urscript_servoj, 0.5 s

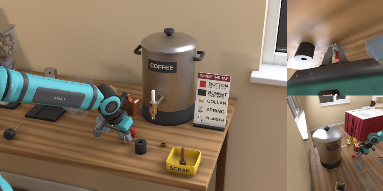R joints 47 -19 135 12 40 -25, 391 -316 822, 39 -23 -89, 50 86 0, 19. Base. Camera -1035 -530 1731, 89 9 -46, 9 -100 -2
servoj([0.8275, -0.3403, 2.3524, 0.2068, 0.6935, -0.4321])
rq_move(211)
set_base([0.000, 0.000, 0.0000])

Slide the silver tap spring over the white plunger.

servoj([0.8281, -0.3757, 2.2522, 0.1797, 0.8268, -0.3953])
rq_move(221)
